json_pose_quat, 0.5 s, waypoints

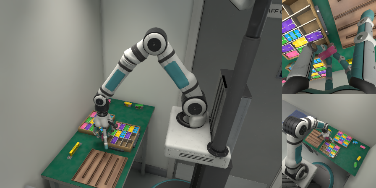R 526 44 81, 0 0 -100, 98 19 0, 27, tips 0 -22 147, 107 -35 134, 12 17 148, -13 18 146, -106 -34 135. Base. Camera 144 918 917, 17 -84 -51, -97 -22 4
{"arm": {"position": [0.526, 0.044, 0.081], "rotation": [0.003, 0.637, 0.771, 0.000], "gripper": 0.027, "thumb": [0.000, -0.022, 0.147], "index": [0.107, -0.035, 0.134], "middle": [0.012, 0.017, 0.148], "ring": [-0.013, 0.018, 0.146], "little": [-0.106, -0.034, 0.135]}, "base": [0.000, 0.000, 0.000]}

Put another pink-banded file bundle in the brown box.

{"arm": {"position": [0.509, 0.014, 0.062], "rotation": [0.003, 0.724, 0.690, 0.000], "gripper": 0.012, "thumb": [0.000, -0.020, 0.146], "index": [0.111, -0.036, 0.131], "middle": [0.011, 0.015, 0.146], "ring": [-0.011, 0.017, 0.146], "little": [-0.111, -0.036, 0.130]}, "base": [0.000, 0.001, 0.000]}
